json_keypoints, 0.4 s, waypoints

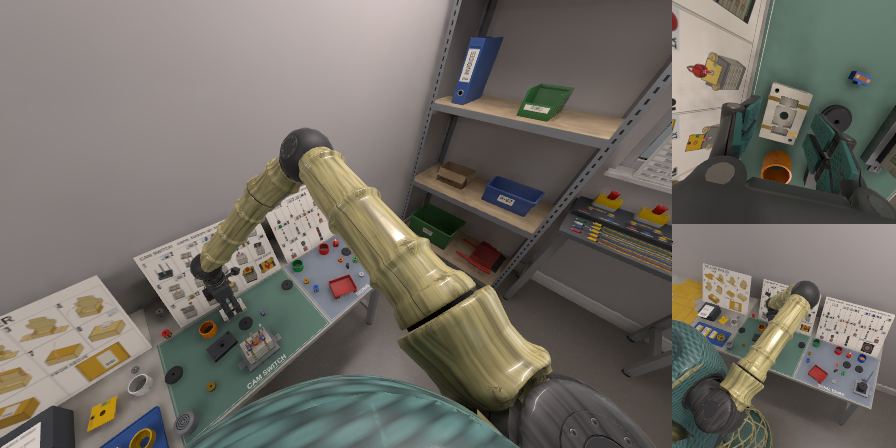R 673 188 53, 0 0 -100, -93 -36 0, 66. Base. Camera 128 -30 838, 70 -27 -66, -36 -93 0
{"arm": {"points": [672.8, 187.3, 172.9, 712.7, 202.9, 52.9, 632.5, 172.4, 52.9]}, "base": [0.0, 0.0, 0.000]}

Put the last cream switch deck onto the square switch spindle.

{"arm": {"points": [672.7, 187.6, 145.1, 712.6, 203.3, 25.1, 632.3, 172.8, 25.1]}, "base": [0.1, 0.0, 0.000]}
